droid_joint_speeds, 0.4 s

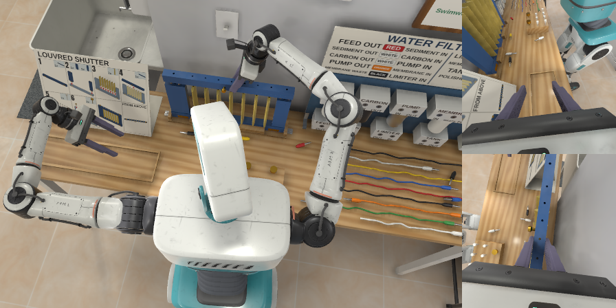R joints 123 12 -116 66 -41 73 140, 544 0 1046, 4 34 -94, 99 -11 0, 28. L joints 13 87 -14 88 128 -94 -95, 358 406 913, -6 -66 -75, -100 9 0, 70. Torso joints 303. Base. Camera -210 -33 2106, 42 2 -91, 6 -100 0

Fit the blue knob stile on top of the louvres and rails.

[0.00, -0.01, 0.00, 0.02, 0.00, -0.02, 0.01, 0.88, 0.00, 0.00, 0.00, 0.00, 0.00, 0.00, 0.00, 0.46, 0.000, 0.000, 0.000, 0.000]
